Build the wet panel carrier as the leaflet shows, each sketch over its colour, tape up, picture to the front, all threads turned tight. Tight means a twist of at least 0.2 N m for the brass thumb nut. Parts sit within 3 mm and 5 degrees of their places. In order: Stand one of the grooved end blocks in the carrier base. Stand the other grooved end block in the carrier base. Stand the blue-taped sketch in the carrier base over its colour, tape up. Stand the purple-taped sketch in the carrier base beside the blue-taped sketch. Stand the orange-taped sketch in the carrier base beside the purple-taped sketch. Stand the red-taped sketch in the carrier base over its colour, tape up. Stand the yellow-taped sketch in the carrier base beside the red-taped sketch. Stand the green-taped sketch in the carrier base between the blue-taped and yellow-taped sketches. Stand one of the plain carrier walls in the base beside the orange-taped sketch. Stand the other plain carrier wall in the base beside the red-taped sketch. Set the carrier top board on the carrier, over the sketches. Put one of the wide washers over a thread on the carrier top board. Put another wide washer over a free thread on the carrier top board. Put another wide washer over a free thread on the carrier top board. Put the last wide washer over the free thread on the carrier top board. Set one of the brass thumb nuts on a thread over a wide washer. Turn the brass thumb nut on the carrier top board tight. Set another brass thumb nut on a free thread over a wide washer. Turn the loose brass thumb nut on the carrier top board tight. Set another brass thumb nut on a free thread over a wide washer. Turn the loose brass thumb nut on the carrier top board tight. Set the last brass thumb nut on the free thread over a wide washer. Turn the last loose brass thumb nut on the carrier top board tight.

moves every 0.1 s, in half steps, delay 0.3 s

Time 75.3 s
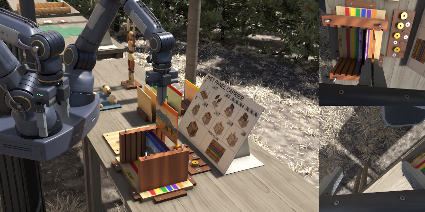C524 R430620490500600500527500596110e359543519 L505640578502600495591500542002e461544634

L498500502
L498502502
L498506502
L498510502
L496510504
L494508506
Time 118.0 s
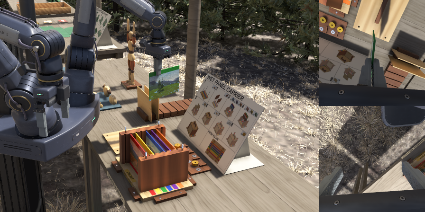C524 R430620490500600500527500596110e360543519 L500633638501600498440502580002e433534649

L481490377498594496500e511502453
L481490377498594496500
L481490379500592496500
L479492377500596496500
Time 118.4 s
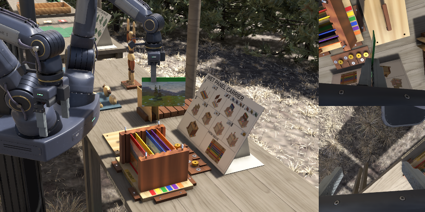C524 R430620490500600500527500596110e360543519 L496632613502600498504502600002e434534644

L482500383500592496500
L485526407498572496500
L489552435498550498500
L494552468498526498500
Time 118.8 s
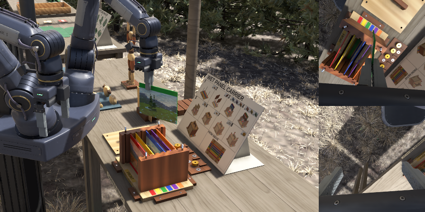C524 R430620490500600500527500596110e360543519 L492630586502600497567501574002e438535633

L497538492
L498520504
L500506504500500500500
hold
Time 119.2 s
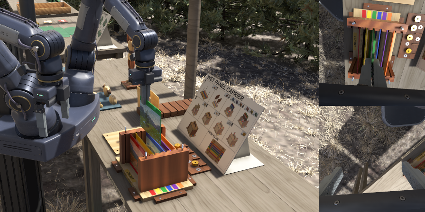C524 R430620490500600500527500596110e360543519 L490638571502600496591500542002e443539622

hold
hold
hold
L498498504
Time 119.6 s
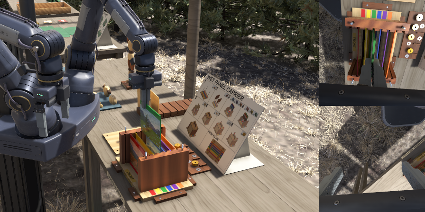C524 R430620490500600500527500596110e360543519 L490641571502600495591500542002e444539621

L498498506
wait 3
L498500502
L498504502
L498508502
L498510502
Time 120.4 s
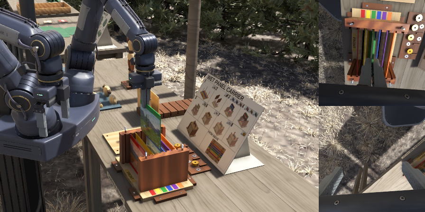C524 R430620490500600500527500596110e360543519 L491641572502600495591500542002e444539622

L496510504
L496508506
L496508506
L498510504
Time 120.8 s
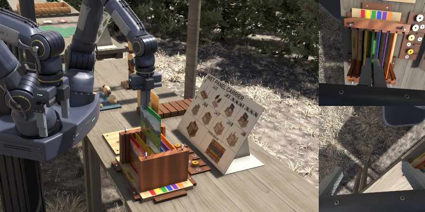C524 R430620490500600500527500596110e360543519 L490642571502600496591500542002e445539621

L498510502502500500500
L500510500504500502500
L500508500504500502500e501506480
L500508500504500502500
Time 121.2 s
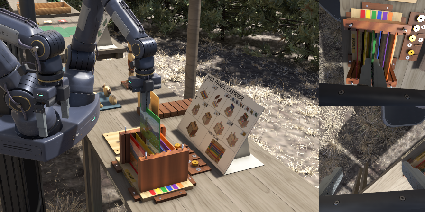C524 R430620490500600500527500596110e360543519 L490644572502600495591500542002e445540621

L500508500504500502500
L500508498504500502500
L500504500504500502500
hold
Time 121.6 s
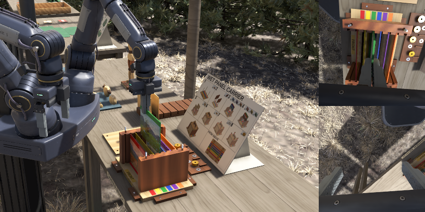C524 R430620490500600500527500596110e360543519 L490646571501600497591500542002e445541617

hold
hold
L498512502
L498528502
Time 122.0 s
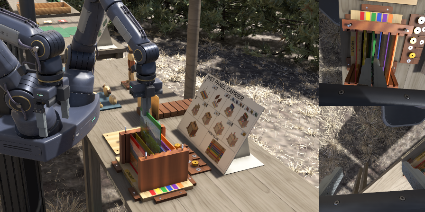C524 R430620490500600500527500596110e360543519 L491648571500600500591500542002e446542615

L498550502
L498564502
L498574502
L498574502
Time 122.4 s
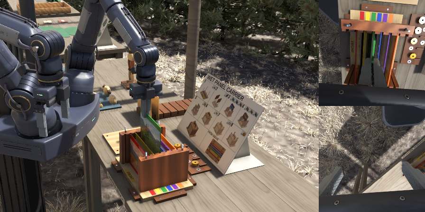C524 R430620490500600500527500596110e360543519 L491651571500600500591500542002e447543614

L498570502
L498560502
L498540502
L498522502498500498511
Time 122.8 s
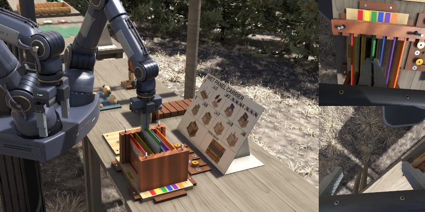C524 R430620490500600500527500596110e360543519 L491665571500600500591500542002e453548607

L498510502
L498502502500500500500
hold
hold
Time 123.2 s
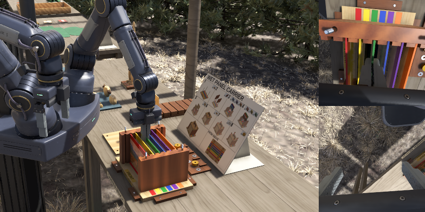C524 R430620490500600500527500596110e359543519 L491675570500600500591500542002e457553603

hold
hold
hold
hold
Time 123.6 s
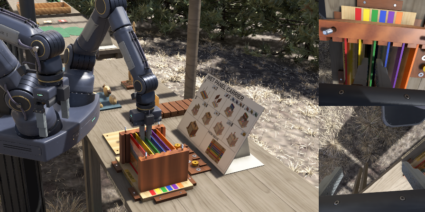C524 R430620490500600500527500596110e360543519 L491676570500600500591500542013e457553602

hold
hold
hold
hold
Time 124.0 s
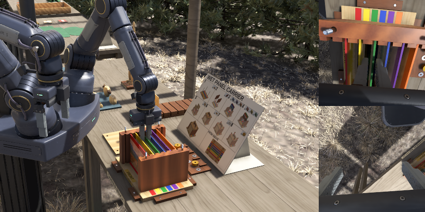C524 R430620490500600500527500596110e360543519 L491675570500600500591500542013e457553602

hold
L498484504
L498466506
L496450526
L496444550500500500511
L494462587
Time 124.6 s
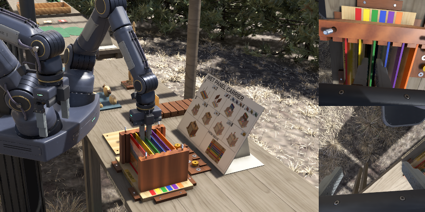C524 R430620490500600500527500596110e360543519 L491675571500600500591500542013e457553603

L492486617e489468571
L489500631
L489502631
L489502633
